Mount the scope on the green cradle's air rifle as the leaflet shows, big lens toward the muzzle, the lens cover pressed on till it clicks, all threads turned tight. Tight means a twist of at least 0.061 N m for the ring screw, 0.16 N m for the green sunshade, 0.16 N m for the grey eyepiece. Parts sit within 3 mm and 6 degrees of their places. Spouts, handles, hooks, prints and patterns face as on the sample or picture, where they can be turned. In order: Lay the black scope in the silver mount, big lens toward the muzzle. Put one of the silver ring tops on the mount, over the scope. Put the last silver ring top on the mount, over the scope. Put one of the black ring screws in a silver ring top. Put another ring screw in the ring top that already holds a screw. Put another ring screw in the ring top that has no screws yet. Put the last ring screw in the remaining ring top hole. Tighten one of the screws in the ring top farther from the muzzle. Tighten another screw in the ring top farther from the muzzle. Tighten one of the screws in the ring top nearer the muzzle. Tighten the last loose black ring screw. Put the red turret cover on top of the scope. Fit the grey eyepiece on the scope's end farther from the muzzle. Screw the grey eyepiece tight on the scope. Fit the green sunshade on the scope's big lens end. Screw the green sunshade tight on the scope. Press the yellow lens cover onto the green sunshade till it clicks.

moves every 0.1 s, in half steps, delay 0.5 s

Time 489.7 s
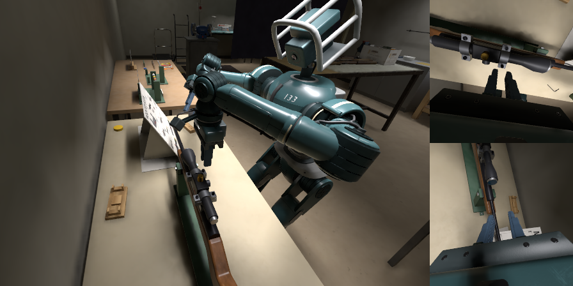C533 R485585423469569434424441473030e494576528 L502594365500600501467499594017e565553326

L500526500
L500532500
L500530500
L500524500
L500518500
L500510500
L500504500
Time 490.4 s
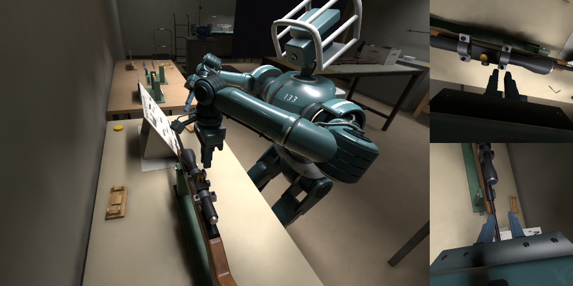C533 R485585423469569434424441473030e494576528 L502598365500600500467500594014e565555325

hold
L500504500500498500500
hold
hold
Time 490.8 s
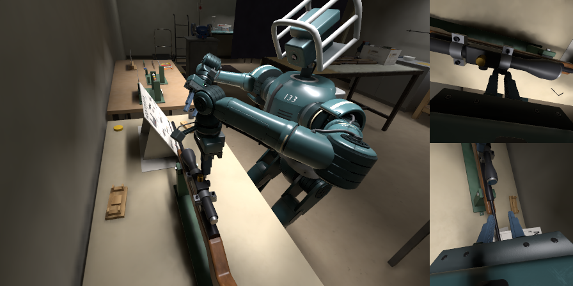C533 R485585423469569434424441473030e494576528 L502603365500600500467500594014e565556325

L500496502500470500500
L499490504500440500500
L497490507500428500500
L497494505500428500500
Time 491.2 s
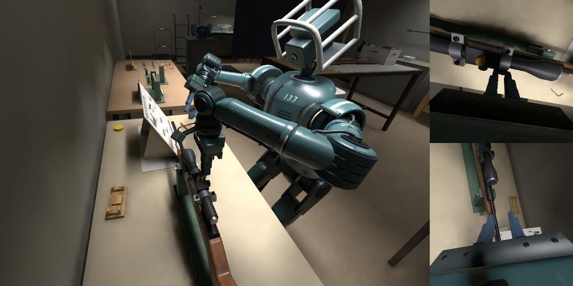C533 R485585423469569434424441473030e494576528 L502603365500600500466500594014e566556325

L496498503500428500500
L498500500500440500486e499488504
L500500500500506500500
L503500495500574500500
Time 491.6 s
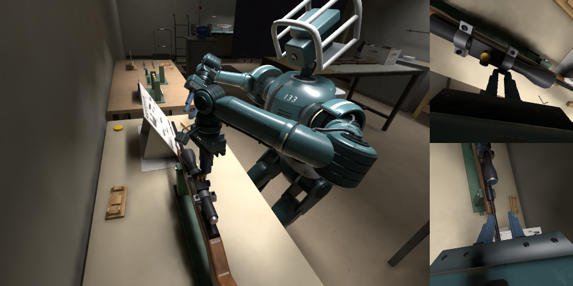C533 R485585423469569434424441473030e494576528 L502602365500600499435500576014e565555326

L503502495500604500500
L503502493500610500500
L501502494500610500500e503508495
L499502494498594500510
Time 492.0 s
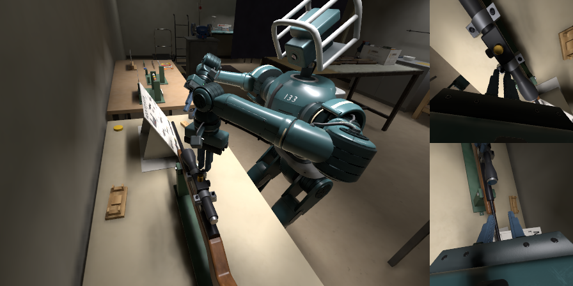C533 R485585423469569434424441473030e494576528 L502601366500600499415501553007e565553326

L498502498500516500505
L499502504500434500500
L497500505500398500500
L497500507500392502500
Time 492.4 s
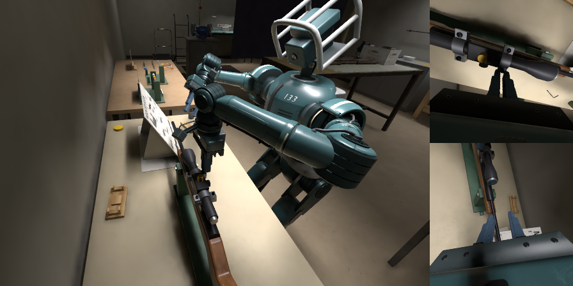C533 R485585423469569434424441473030e494576528 L502601365500600500481500598007e565556325

L497500505500390502500e499484506
L497500505502404500488
L498498500500482500500
L502500498500566500500
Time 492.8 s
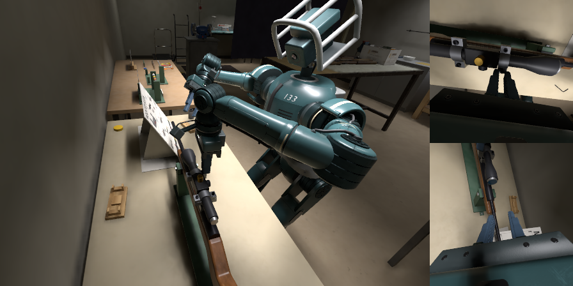C533 R485585423470569434424441473030e494576528 L502602365500600499455501589012e565556325

L503500495500604500500
L503500493498610500500
L501500494498610500500e503506495
L501500494500594500510
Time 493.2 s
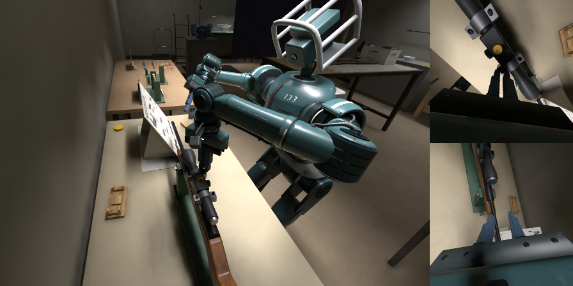C533 R485585423469569434424441473030e494576528 L502602366500600499416500553007e565554326

L500500498500516500505
L498500502500434500500
L495500505500398500500
L497500507500390500500e497486507
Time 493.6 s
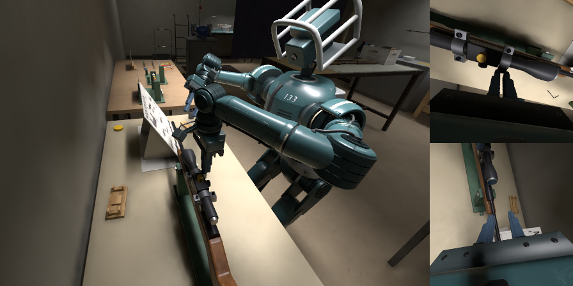C533 R485585423469569434424441473030e494576528 L502602365500600500481500598007e565556325

L497500507500390500500
L497500505500406500488
L500500500500484500500
L502500498500566500500
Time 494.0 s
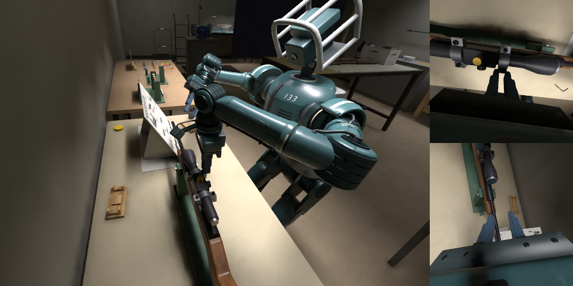C533 R485585423470569434424441473030e494576528 L502602365500600500455500589012e565556325

L503500495500602500500e505506495
L503500493500608500500
L501500494498610500500
L499500494498594500510
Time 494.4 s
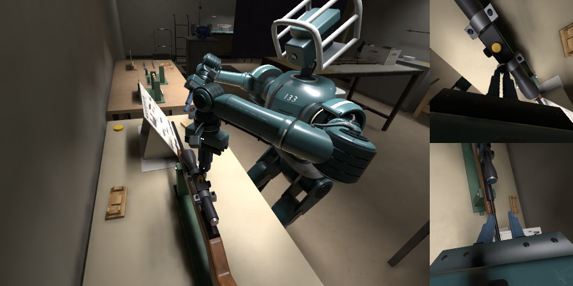C533 R485585423469569434424441473030e494576528 L502602366500600499416501554007e565554326

L500500498500518500505
L499500504500434500500
L497500505500396500500e501486504
L497500507500390500500
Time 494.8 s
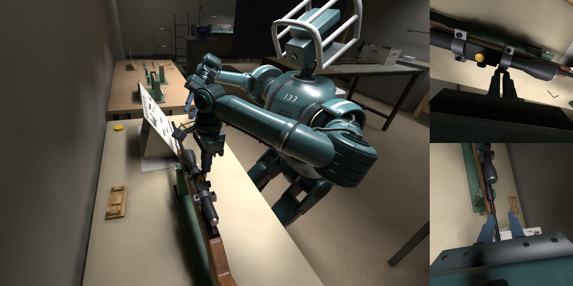C533 R485585423469569434424441473030e494576528 L502602365500600499481501598007e565556325

L497500507500392500500
L496500503500406502488
L500502500500482500500
L502500498500566500500
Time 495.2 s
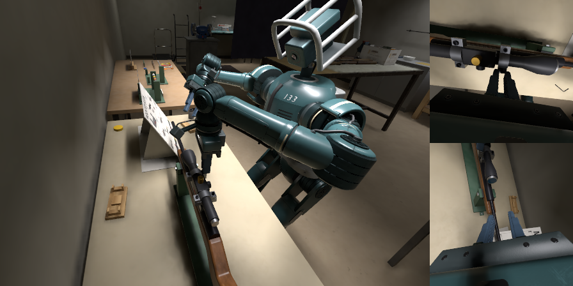C533 R485585423469569434424441473030e494576528 L502602365500600499455501589012e565555325

L503500495500604500500e505506495
L503500493500610500500
L501500494500608500500
L501500494498592500510
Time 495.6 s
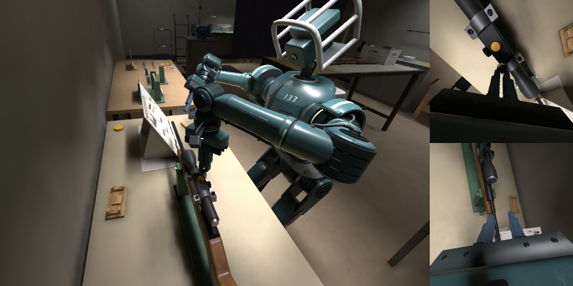C533 R485585423469569434424441473030e494576528 L502601366500600499416501554007e565554326

L500500498498516500505
L499502504500436500500
L499502504502398500500e501484504
L497500507502392500500
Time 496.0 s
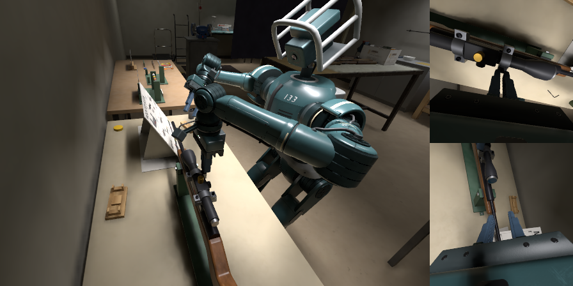C533 R485585423469569434424441473030e494576528 L502602365500600500481500598007e565556325

L495498507500390500500
L497500505500406500488
L500500500500484500500
L504500497500566500500
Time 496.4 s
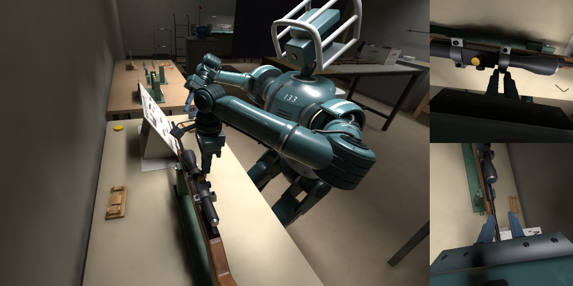C533 R485585423469569434424441473030e494576528 L502602365500600500456500590012e565555325

L503500495500602500500
L503500493500608500500
L501500494498608500500e503508495
L501500494498594500510
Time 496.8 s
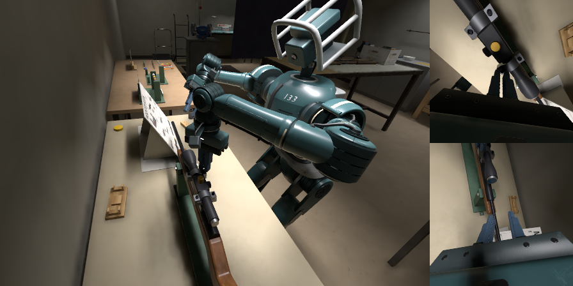C533 R485585423469569434424441473030e494576528 L502602366500600499416501555007e565554326

L500500498500518500506
L499500504500434500500
L497500507500398500500e501486504
L497500507500392502500
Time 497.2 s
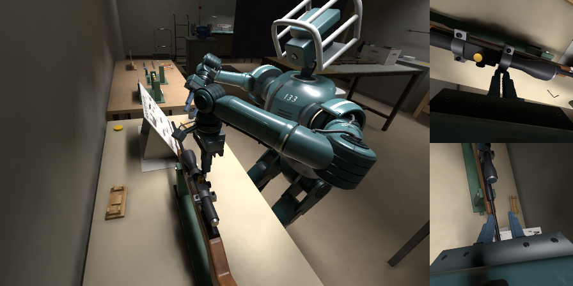C533 R485585423469569434424441473030e494576528 L502602365500600500480500598006e565556325

L497500505502392500500
L497500505502408500488
L498500500500484500500
L504500497498564500500e502502498
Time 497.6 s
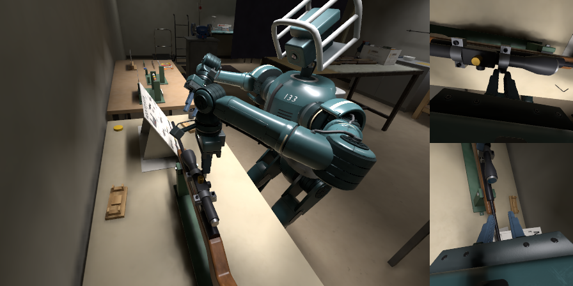C533 R485585423469569434424441473030e494576528 L502602365500600499455501590012e565555325

L503500495498600500500
L503500495500600500500
L501500496500562500500
L500500498500522500500
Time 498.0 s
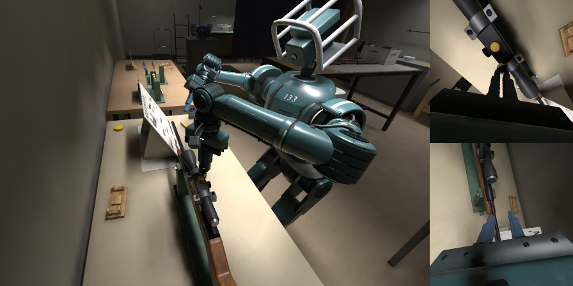C533 R485585423469569434424441473030e494576528 L502602366500600500417500555007e565554326

hold
hold
L500500498500546500500
L499502496498576500510
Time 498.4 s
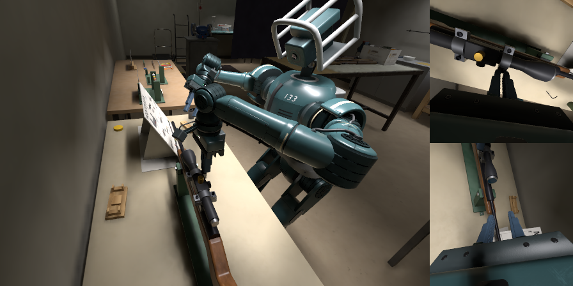C533 R485585423470569434424441473030e494576528 L502602365500600500466500594006e565556325

L500502500500514500506e504496499
L499502504500434500500
L499498504500400500500
L497500507502392500500
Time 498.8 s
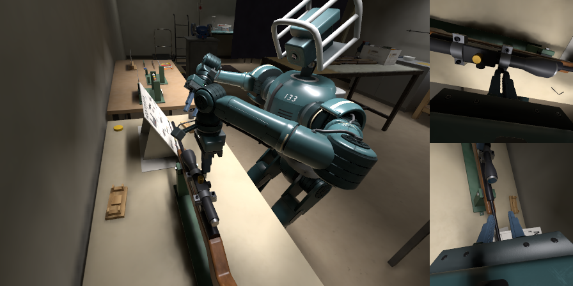C533 R485585423469569434424441473030e494576528 L502602365500600500482500598006e565557325

L495500507502392500500
L497500505500408500488
L500500500500484500500
L501500496500564500500e504502497
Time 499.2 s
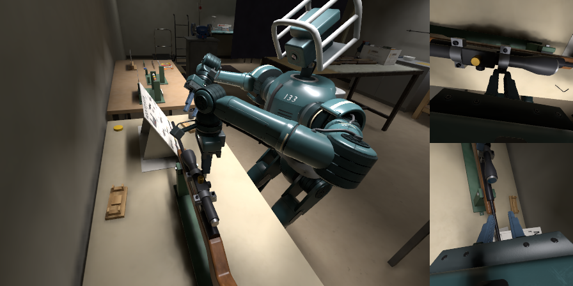C533 R485585423469569434424441473030e494576528 L502602365500600499456501590012e565555325

L503500493500600500500
L503500493498608500500
L501500492498610500500
L499500494500594500510
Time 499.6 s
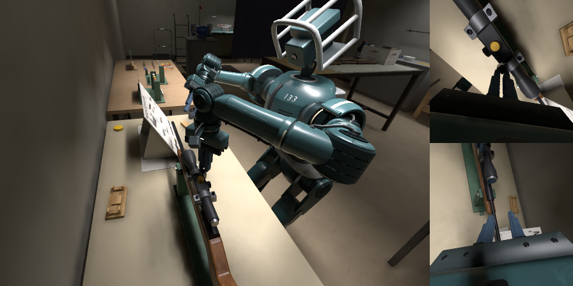C533 R485585423469569434424441473030e494576528 L502602366500600500417500555007e565554326

L498500498500516502506
L499502504500434502500e502488502
L499500506500400500500
L497500507500394500500
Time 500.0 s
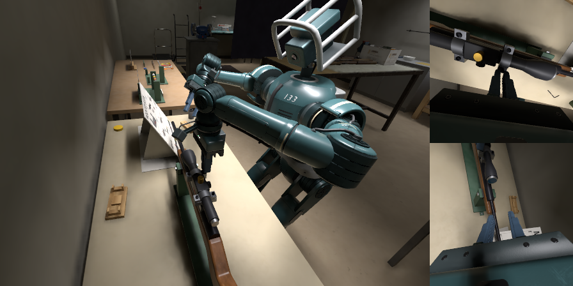C533 R485585423469569434424441473030e494576528 L503602365500600499481501598006e565557325

L495502505502392500500
L496500503502408500488
L500498500500484500500
L501500496498564500500
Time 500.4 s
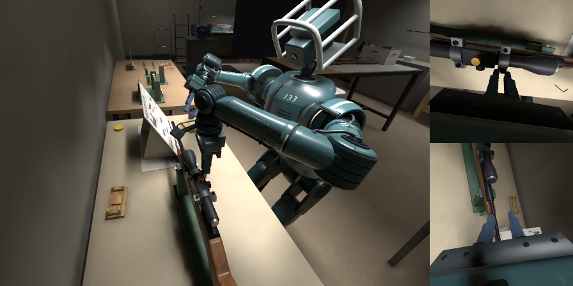C533 R485585423469569434424441473030e494576528 L502602365500600499456500590012e565555325

L503500493498600500500e505506495
L501500494500608500500
L501500492500610500500
L499500494500594502510
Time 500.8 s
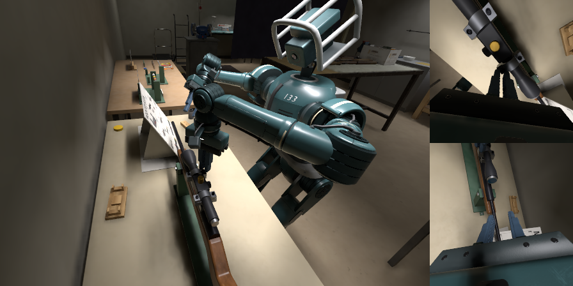C533 R485585423469569434424441473030e494576528 L502602366500600500417500556007e565555326

L498500498498518502505
L498500502500438500500e499488504
L499500504500402500500
L497500507500394500500
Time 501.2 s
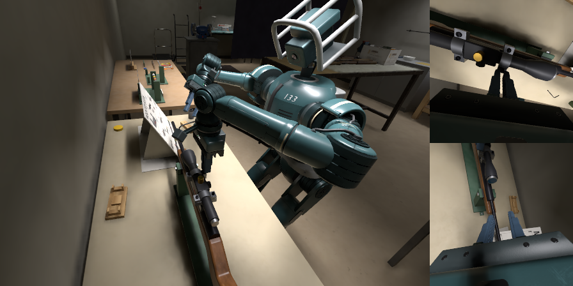C533 R485585423469569434424441473030e494576528 L503602365501600500480500598007e565557325

L497500507502392500500
L497500505502408500488
L500500500500484500500
L502500498498564500500e502502498
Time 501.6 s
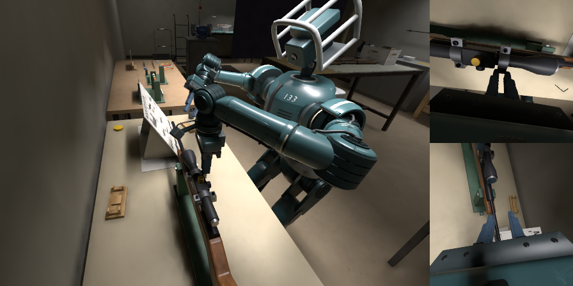C533 R485585423469569434424441473030e494576528 L502602365500600499456500590012e565555325

L503500495498600500500
L503500493500606500500
L501500494500608500500
L499500494498592500510
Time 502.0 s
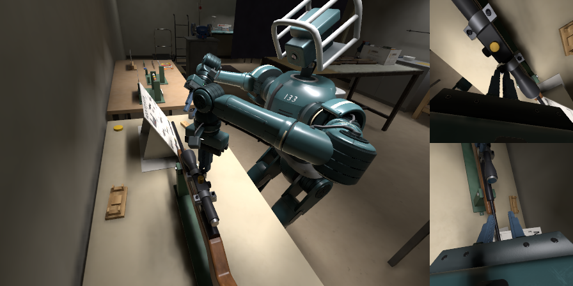C533 R485585423469569434424441473030e494576528 L502602366500600500417500556007e565555326

L498500498500516500505e504496499
L499500504500436500500
L501500504500400500500
L499500506500394500500
